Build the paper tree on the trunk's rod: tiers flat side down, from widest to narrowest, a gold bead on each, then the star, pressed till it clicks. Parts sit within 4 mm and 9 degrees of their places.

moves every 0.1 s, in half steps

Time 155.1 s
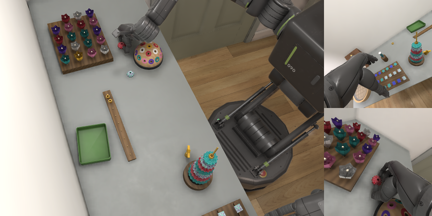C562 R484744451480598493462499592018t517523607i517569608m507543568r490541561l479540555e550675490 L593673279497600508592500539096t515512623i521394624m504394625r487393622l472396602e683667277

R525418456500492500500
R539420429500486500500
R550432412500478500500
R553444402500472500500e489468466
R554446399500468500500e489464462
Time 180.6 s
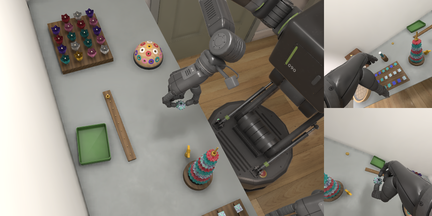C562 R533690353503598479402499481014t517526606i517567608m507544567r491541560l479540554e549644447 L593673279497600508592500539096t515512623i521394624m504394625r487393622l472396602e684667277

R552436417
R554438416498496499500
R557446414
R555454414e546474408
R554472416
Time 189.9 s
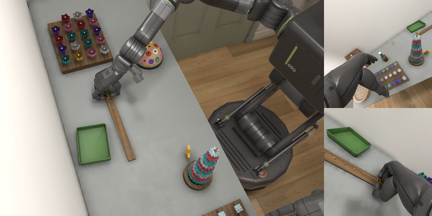C562 R474745388501599485408495462007t517531607i518563608m506543574r490540566l478539560e541678467 L593673279497600508592500539096t515512623i521394624m504394625r487393622l472396602e684667277

R502498501i501495500
Rt500502500i501495500
Rt500498499i500499499
Rt500499499i500498499m500500498r500500498l501500498
Rm500500497r500500497
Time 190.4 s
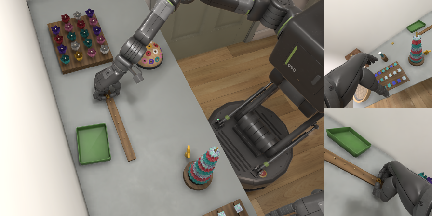C562 R474745388501599485408495462005t517532606i518560608m506543573r490540565l479539559e541678467 L593673279497600508592500539096t515512623i521394624m504394625r487393622l472396602e684667277

Rt500503499i500497499l501500497
R502486501m500500497r500500497
R502468501m500500497r500501498l500501498e502482501
R509442493t501502499r500501498
R523422483m500500498l500501499
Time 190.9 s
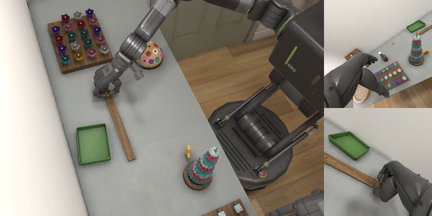C562 R474740388501599485408495462003t517533606i518559608m506543569r490541562l479540556e541675467 L593673279497600508592500539096t515512623i521394624m504394625r487393622l472396602e684667277

R542414466
R559418449
R572428437
R578434433
R577434435e502456465
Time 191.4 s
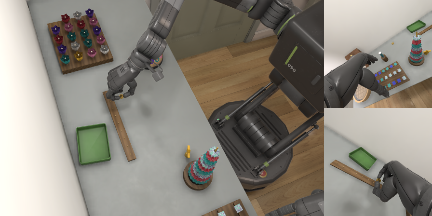C562 R490721374500599485408495462003t518533606i518559608m506543568r490541561l479540555e542666465 L593673279497600508592500539096t515512623i521394624m504394625r487393622l472396602e684667277

R577434435
R577434435
R577434435
R575434434
R577434435
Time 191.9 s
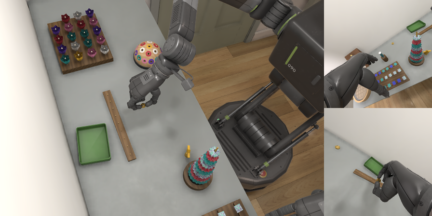C562 R508705358500599485408495462003t518533606i518559608m506543568r490541561l479540555e544656455 L593673279497600508592500539096t515512623i521394624m504394625r487393622l472396602e684667277

R577434435500498500500
R577434435e520454439
R577434435e526450435
R577434437e529454434
R577434437
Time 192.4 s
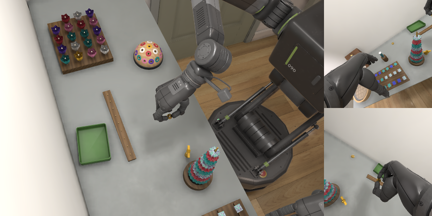C562 R527690342500599485408495461003t518533606i518559608m506543568r490541561l479540555e549645440 L593673279497600508592500539096t515512623i521394624m504394625r487393622l472396602e684667277

R577434437
R577436435
R577442435
R578454433
R577472435
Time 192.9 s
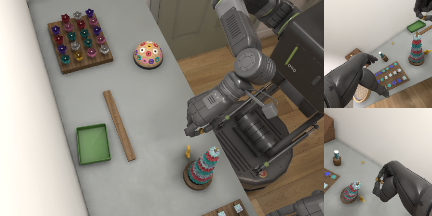C562 R546677325501599486408495461003t518533606i518559608m506543568r490541561l479540555e558637423 L593673279497600508592500539096t515512623i521394624m504394625r487393622l472396602e684667277

R568490444
R551502459t499501500
R532506478
R514504492
R504500500
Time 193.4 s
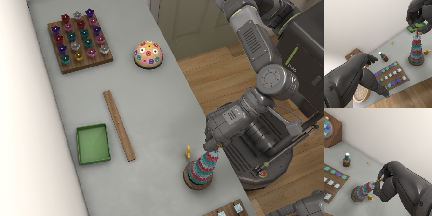C562 R555677317500599486408495461003t517533606i518559608m506543568r490541561l479540555e564637413 L593673279497600508592500539096t515512623i521394624m504394625r487393622l472396602e683667277

hold
hold
R501498503
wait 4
R500498504
R500498506
hold
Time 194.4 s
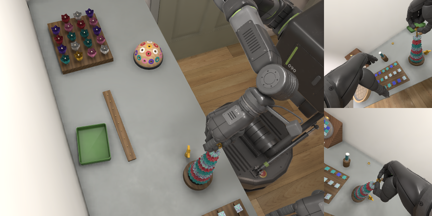C562 R555678317501599485408495461003t517533606i518559608m506543568r490541561l479540555e564637413 L593673279497600508592500539096t515512623i521394624m504394625r487393622l472396602e683667277

hold
hold
R501504503
R501512503
R501520503
R501520503
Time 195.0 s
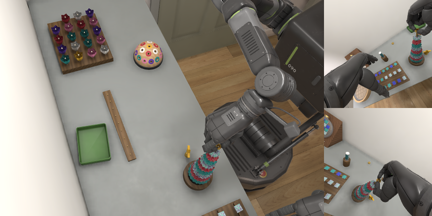C562 R555680317501599485408495461003t517533606i518559608m506543568r490541561l479540555e563637413 L593673279497600508592500539096t515512623i521394624m504394625r487393622l472396602e683667277

R501520503
R501520503
R499520504
R500518504
hold
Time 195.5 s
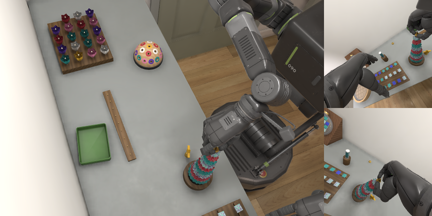C562 R555686317501599485408495461003t517533606i518559608m506543568r490541561l479540555e562639413 L593673279497600508592500539096t515512623i521394624m504394625r487393622l472396602e683667277

R501502503
hold
hold
Rt501500500i500499501
Rt501495507i498508510m500499510
Rt500479517i499525517m499509535r500500501
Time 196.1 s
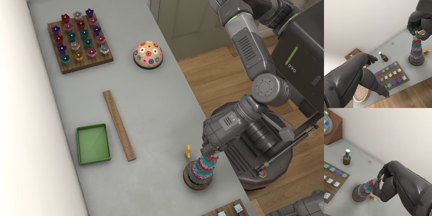C562 R555686317501599485408495461007t518530610i517564614m506542574r490541561l479540555e562639413 L593673279497600508592500539096t515512623i521394624m504394625r487393622l472396602e683667277

Rt495467517i502539515m498536553r500500502l500500501
Rt499463510i506534507m499559546l501498503
Rt499476502i504519500m501550523r500500502
Rt500486498i505508498m502530504r500500502l500499503
Ri503504499m502514499r500500502
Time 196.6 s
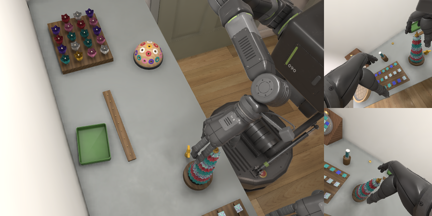C562 R555686317501599485408495461096t516490624i522603625m506600625r490541564l479539559e562640413 L593673279497600508592500539096t515512623i521394624m504394625r487393622l472396602e683667277

Rr500500502
R500496506t500506501i501499500m500496500
R493490519t500512501i500492500m500488500
R487484536t500516501i500487501m500488500e492488529
R476480559t500513500i500488500m500488500e483484553
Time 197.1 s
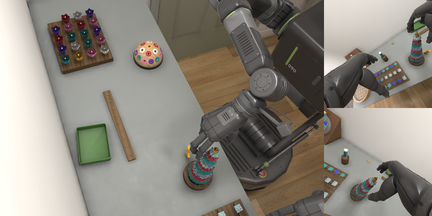C562 R553684321500599485408495461077t515502624i524594626m507594625r490541566l478539559e561639416 L593673279497600508592500539096t515512623i521394624m504394625r487393622l472396602e683667277

R472482575500504500500t500512500i500488500m500488500
R476510576502514501500t500513500i500489500m500488500
R487542564502526501500t500514500i500489500m500488500
R499566538504532500500t500512500i500488500m500488500
R505570521504536500500t500509500i500488500m500488500
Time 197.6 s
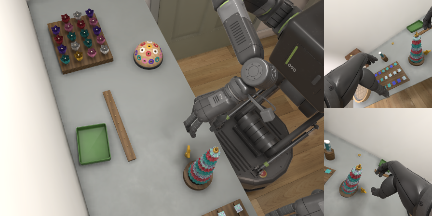C562 R549690335498599486403495474043t515519624i524578626m506577625r490541566l478539559e557637426 L593673279497600508592500539096t515512623i521394624m504394625r487393622l472396602e684667277

R510574512506538500500t500501500i500495500m500499500
R510576512506536502500t500507499i499496499m500496499r500500499l501500499
R510586512504530501500t499500500i500497500m500497500r500500501l501500500
R508594514502522501500t500503500i500495500m500495500
R509598512502514501500t500505499i500497500m500498500r500499500e495538466
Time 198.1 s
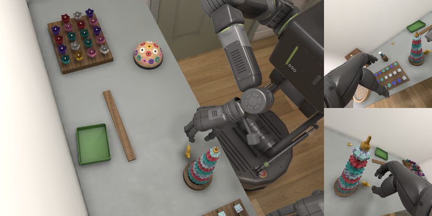C562 R551713337495599491400495502029t515524624i524568625m506568625r490541566l479539559e558643415 L593673279497600508592500539096t515512623i521394624m504394625r487393622l472396602e684667277

R507590509t502518495i499492498m500493497r500500497l500500498e494534475
R504572506t500502500i500499500m500499500r499500500l499500500
R502550505t500506499i500495499m500495499r500500499l500500499
R501526503t499491503i501503501m500503502r500500502l500500501
hold
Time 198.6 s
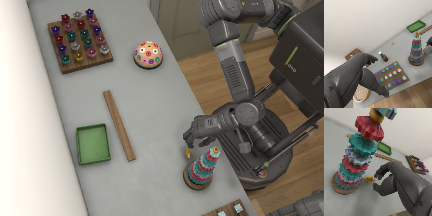C562 R552726338494599492400494503016t516533623i523564625m506564624r490540565l479539559e556650411 L593673279497600508592500539096t515512623i521394624m504394625r487393622l472396602e683667277

Rr500500501
hold
Rt500499500
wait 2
R486508497
R474518490
R472532490
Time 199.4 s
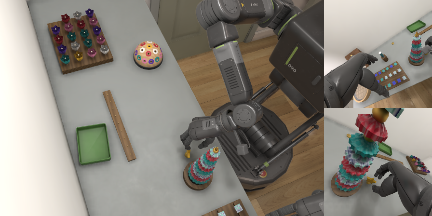C562 R550728337494599492400494503025t515527625i524567625m506567625r490540566l479539559e556652410 L593673279497600508592500539096t515512623i521394624m504394625r487393622l472396602e683667277

R481538495
R490542498498500499500e488540491
R497536501e485546494
R499522502e487534501
hold
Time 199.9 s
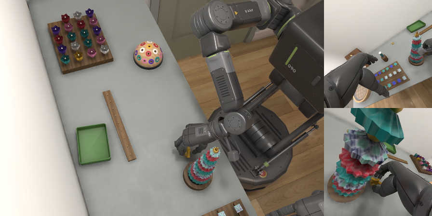C562 R547737336495599491400495503025t515527625i524567625m506567625r490540566l479539559e553660409 L593673279497600508592500539096t515512623i521394624m504394625r487393622l472396602e683667277

R501498503
hold
hold
hold
Rt500503500i500498500m500497500
Rt500506500i500495500m500495500
